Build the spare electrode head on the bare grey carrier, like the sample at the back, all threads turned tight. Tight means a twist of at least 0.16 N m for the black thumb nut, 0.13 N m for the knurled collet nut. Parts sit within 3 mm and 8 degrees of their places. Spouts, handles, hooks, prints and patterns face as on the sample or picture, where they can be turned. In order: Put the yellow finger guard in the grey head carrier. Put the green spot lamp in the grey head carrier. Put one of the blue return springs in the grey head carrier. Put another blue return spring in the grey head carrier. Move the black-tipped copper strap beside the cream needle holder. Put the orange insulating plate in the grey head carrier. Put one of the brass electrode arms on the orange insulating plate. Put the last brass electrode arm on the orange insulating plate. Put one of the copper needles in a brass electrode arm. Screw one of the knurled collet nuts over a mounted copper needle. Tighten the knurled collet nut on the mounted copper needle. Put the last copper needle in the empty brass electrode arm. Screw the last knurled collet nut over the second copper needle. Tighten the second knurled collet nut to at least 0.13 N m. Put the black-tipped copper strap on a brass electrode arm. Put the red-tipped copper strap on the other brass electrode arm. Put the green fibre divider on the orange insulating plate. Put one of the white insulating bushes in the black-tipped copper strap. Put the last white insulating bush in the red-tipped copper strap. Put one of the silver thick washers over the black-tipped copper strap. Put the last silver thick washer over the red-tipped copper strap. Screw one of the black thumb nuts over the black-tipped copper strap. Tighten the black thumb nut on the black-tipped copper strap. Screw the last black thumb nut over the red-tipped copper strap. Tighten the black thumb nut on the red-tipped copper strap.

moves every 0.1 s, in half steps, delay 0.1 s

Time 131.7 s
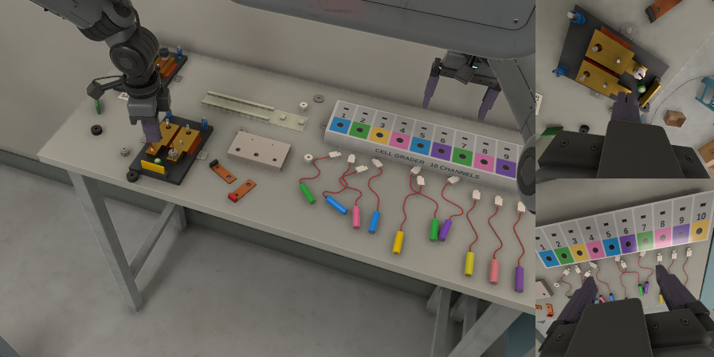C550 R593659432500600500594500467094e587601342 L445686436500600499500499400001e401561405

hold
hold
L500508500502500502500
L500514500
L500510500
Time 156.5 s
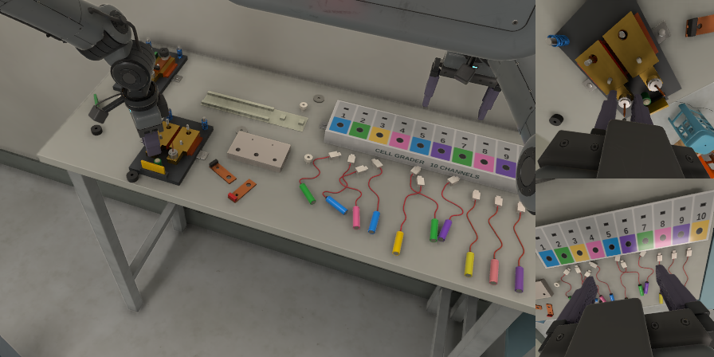C550 R593659432500600500594500467094e587601342 L442693436500600501549501413026e405569396

L502500500502398500500
L502500500502398500500
L500502500500398498500
L500502500500396498500
L500500500500396500500
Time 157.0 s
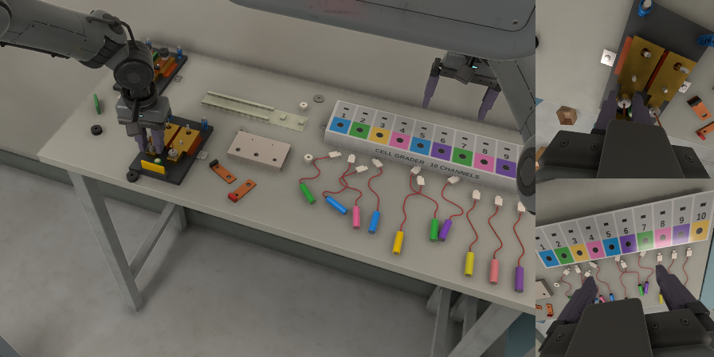C550 R593659433500600500594500467094e587601342 L443694436500600501600500504026e414578380

L500500498500398500500
L500500500500398500500
L500500500500398500500
L500500500500398502500
L500500502500398502500
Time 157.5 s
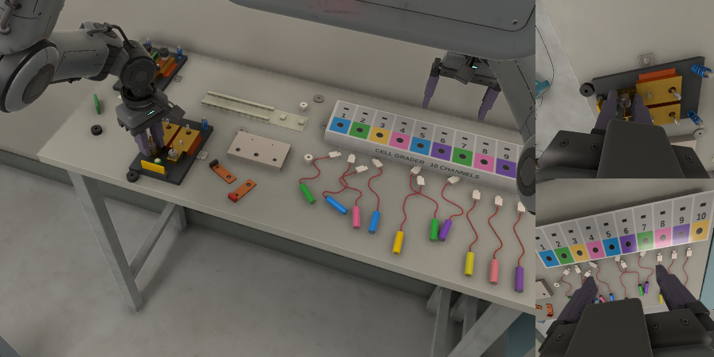C550 R593659432500600500594500467094e587601342 L442693436500600500552500586026e431588367

L500500502502398500500e575526469
L500500502502400500500
L500500500500400500500
L502500500500398500500
L500500500500398502500e578516491
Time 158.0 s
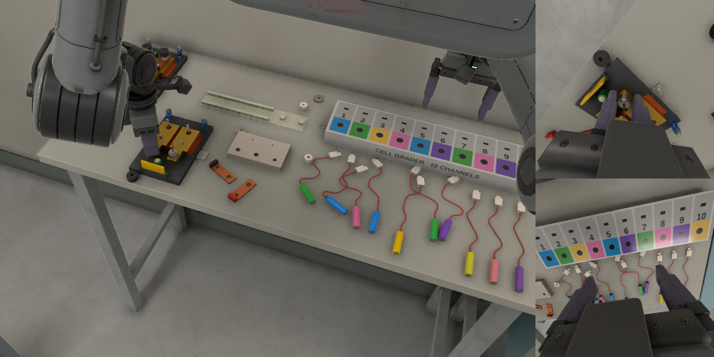C550 R593659432500600500594500467094e587601342 L443694436500600500457500590026e454595360

L500500500500406502500
L498500500500442500500
hold
L498500502500498502500
hold
